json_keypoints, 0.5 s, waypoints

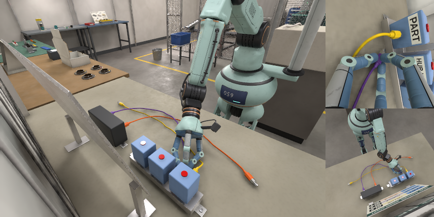R 644 105 16, 72 43 -55, 68 -61 41, 9, tips 0 -12 145, 8 5 145, -12 12 147. Base. Camera 914 287 432, -59 -59 -55, -69 72 -4
{"arm": {"points": [557.5, 53.1, 81.1, 633.9, 113.5, 9.5, 653.7, 95.7, 21.7], "thumb": [0.0, -11.9, 144.7], "index": [8.4, 4.7, 144.5], "middle": [-11.6, 11.6, 146.8]}, "base": [0.0, 0.0, 0.000]}

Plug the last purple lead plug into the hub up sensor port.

{"arm": {"points": [558.7, 52.7, 90.2, 638.0, 109.8, 19.8, 651.6, 97.7, 28.1], "thumb": [0.0, -11.4, 145.3], "index": [9.1, 5.6, 145.5], "middle": [-8.4, 5.0, 144.8]}}
